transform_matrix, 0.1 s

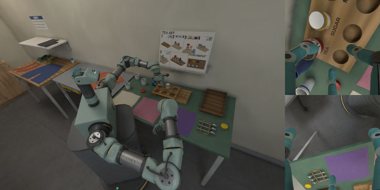R 410 -191 197, 0 0 -100, 0 100 0, 142, tips 0 -82 147, 71 41 147, -71 41 147. L 541 401 115, 21 17 -96, 16 -98 -13, 62, tips 0 39 146, 34 -20 147, -34 -20 146. Base. Camera 271 -587 892, 6 75 -66, 97 -19 -13
right matrix: -1.000 0.000 -0.002 0.410 0.000 1.000 0.000 -0.191 0.002 0.000 -1.000 0.197; gripper: 0.142; thumb: 0.000 -0.082 0.147; index: 0.071 0.041 0.147; middle: -0.071 0.041 0.147
left matrix: 0.964 0.162 0.213 0.541 0.127 -0.978 0.168 0.401 0.236 -0.135 -0.962 0.115; gripper: 0.062; thumb: 0.000 0.039 0.146; index: 0.034 -0.020 0.147; middle: -0.034 -0.020 0.146
base: 0.000 0.000 0.000

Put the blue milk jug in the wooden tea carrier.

right matrix: -1.000 0.000 -0.001 0.410 0.000 1.000 0.000 -0.190 0.001 0.000 -1.000 0.197
left matrix: 0.973 0.007 0.232 0.515 -0.025 -0.991 0.132 0.440 0.231 -0.134 -0.964 0.117; gripper: 0.063; index: 0.035 -0.020 0.147; middle: -0.035 -0.020 0.146
